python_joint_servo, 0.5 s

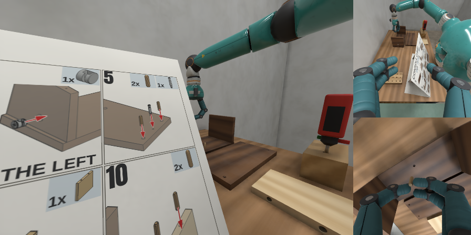R joints 119 82 -101 80 -72 79 -42, 562 -407 128, -1 -1 -100, -47 -88 1, 3, tips 0 -11 130, 12 10 131, -12 9 131. L joints 94 115 -50 96 -8 89 -159, 379 302 424, -2 -89 -46, -100 2 0, 57, tips 0 38 146, 12 -36 146, -12 -36 147. Torso joints 402. Base. Camera 175 -52 209, 82 -56 -14, -56 -83 0
right.servo_j([2.084, 1.430, -1.771, 1.397, -1.252, 1.386, -0.736])
right.gripper.move(0.003)
right.move_thumb(0.000, -0.011, 0.130)
right.move_index(0.012, 0.010, 0.131)
right.move_middle(-0.012, 0.009, 0.131)
left.servo_j([1.639, 2.014, -0.878, 1.672, -0.138, 1.556, -2.782])
left.gripper.move(0.057)
left.move_thumb(0.000, 0.038, 0.146)
left.move_index(0.012, -0.036, 0.146)
left.move_middle(-0.012, -0.036, 0.147)
torso.move(0.402)
base.move(0.000, 0.000, 0.000)

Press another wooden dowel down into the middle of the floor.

right.servo_j([1.958, 1.390, -1.817, 1.373, -1.262, 1.222, -0.698])
right.move_thumb(0.000, -0.010, 0.129)
right.move_middle(-0.012, 0.010, 0.131)
left.servo_j([1.640, 2.014, -0.877, 1.671, -0.138, 1.558, -2.780])
left.move_index(0.012, -0.037, 0.146)
